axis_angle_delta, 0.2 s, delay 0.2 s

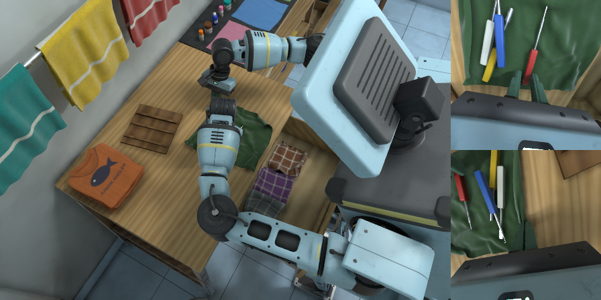R 660 -111 825, -2 34 -94, 100 2 -1, 2. L 547 22 830, 1 -1 -100, -100 6 -1, 20. Base. Camera 263 494 1811, 24 -41 -88, -87 -48 -2

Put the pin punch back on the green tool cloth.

right position: 0.0 0.0 0.0; gripper: 0.3
left position: -0.3 -0.2 -1.3
base: 0.0 0.0 0.0
